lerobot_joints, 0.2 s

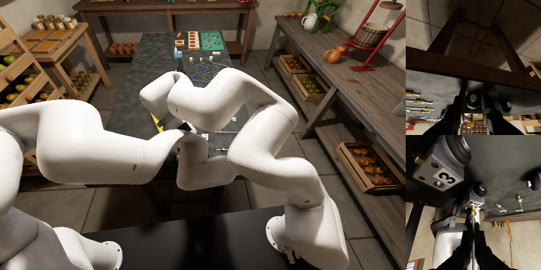R joints 68 37 -32 79 10 115 -11, 359 -31 95, -51 -52 -69, 71 -71 2, 3. L joints 50 5 19 132 -44 49 -65, 306 -53 29, 48 13 -87, -27 96 0, 26. Camera -26 -10 661, 63 -8 -77, -13 -99 0
{"right_j1.pos": 67.7, "right_j2.pos": 37.1, "right_j3.pos": -31.6, "right_j4.pos": 79.4, "right_j5.pos": 10.5, "right_j6.pos": 114.7, "right_j7.pos": -10.5, "right_grip.pos": 4, "left_j1.pos": 50.1, "left_j2.pos": 4.9, "left_j3.pos": 18.8, "left_j4.pos": 131.9, "left_j5.pos": -43.5, "left_j6.pos": 49.3, "left_j7.pos": -65.0, "left_grip.pos": 30}

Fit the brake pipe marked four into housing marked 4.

{"right_j1.pos": 67.7, "right_j2.pos": 37.2, "right_j3.pos": -31.5, "right_j4.pos": 79.8, "right_j5.pos": 10.5, "right_j6.pos": 114.1, "right_j7.pos": -10.5, "right_grip.pos": 20, "left_j1.pos": 50.1, "left_j2.pos": 5.0, "left_j3.pos": 18.8, "left_j4.pos": 131.8, "left_j5.pos": -43.5, "left_j6.pos": 49.4, "left_j7.pos": -65.0, "left_grip.pos": 0}
